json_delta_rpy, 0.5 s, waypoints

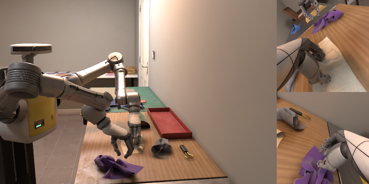R 612 -99 74, 8 8 -99, 99 8 8, 22, tips 15 31 135, 25 70 135, 7 70 135, -11 70 131. L 562 175 22, 1 -1 -100, -42 91 -1, 62, tips 12 -12 134, 25 -90 136, 7 -90 135, -12 -91 132. Base. Camera 990 -1066 571, -30 93 -21, 95 31 1

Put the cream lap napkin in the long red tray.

{"right": {"position": {"x": 0.3, "y": 0.2, "z": -0.2}, "grip": 0.22, "thumb": {"thumb_x": -0.5, "thumb_y": -0.3, "thumb_z": 0.1}}, "left": {"position": {"x": -0.8, "y": 0.5, "z": -5.1}, "rotation": {"roll": -0.1, "pitch": 0.0, "yaw": 0.0}, "thumb": {"thumb_x": -0.2, "thumb_y": 0.3, "thumb_z": 0.0}, "index": {"index_x": 0.1, "index_y": -0.3, "index_z": 0.0}, "middle": {"middle_x": 0.0, "middle_y": 0.4, "middle_z": 0.0}, "ring": {"ring_x": -0.1, "ring_y": -0.5, "ring_z": 0.0}}, "base": {"forward": 0.0, "left": -0.1, "turn_left": 0.0}}
